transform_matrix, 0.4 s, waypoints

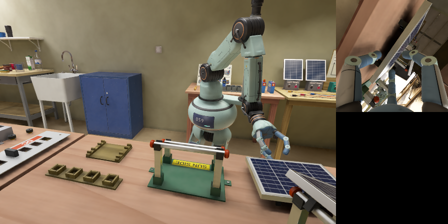R 367 421 55, 73 51 -45, 37 26 89, 54, tips 0 -35 147, 30 17 147, -31 17 146. Base. Camera 1082 410 416, -79 -52 -32, -56 83 1
matrix: -0.571 0.371 0.732 0.367 0.821 0.259 0.509 0.421 -0.001 0.892 -0.453 0.055; gripper: 0.054; thumb: 0.000 -0.035 0.147; index: 0.030 0.017 0.147; middle: -0.031 0.017 0.146
base: 0.000 0.000 0.000

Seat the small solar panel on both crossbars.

matrix: -0.567 0.370 0.736 0.403 0.824 0.253 0.507 0.444 0.001 0.894 -0.448 0.050; gripper: 0.055; thumb: 0.000 -0.036 0.147; index: 0.031 0.017 0.147
